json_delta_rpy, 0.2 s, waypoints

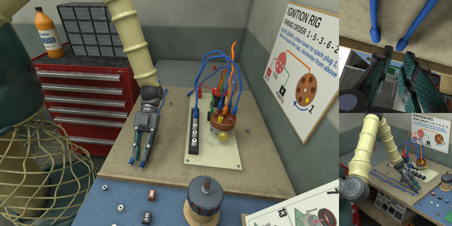R 546 -476 46, -40 -72 -57, 87 -49 0, 21. Base. Camera 507 -868 520, 27 74 -61, 94 -35 -1

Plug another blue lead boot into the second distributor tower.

{"arm": {"position": {"x": 0.4, "y": -0.2, "z": -15.2}, "rotation": {"roll": 0.3, "pitch": 0.2, "yaw": 0.6}}, "base": {"forward": -0.1, "left": 0.1, "turn_left": 0.0}}
